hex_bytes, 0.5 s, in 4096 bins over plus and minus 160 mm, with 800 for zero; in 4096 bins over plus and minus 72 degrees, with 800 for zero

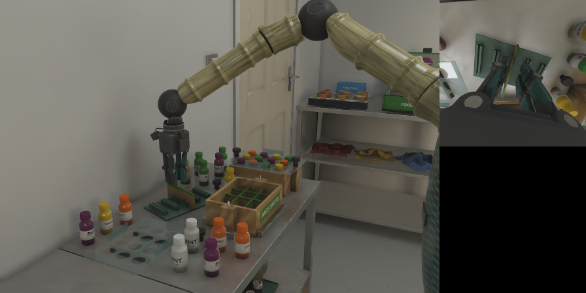R -142 492 1249, 0 100 -1, 73 1 68, 24. Base. Camera 1399, 0 30 95, 100 1 0

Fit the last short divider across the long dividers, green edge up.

80B7F08CB800800800C91800800800
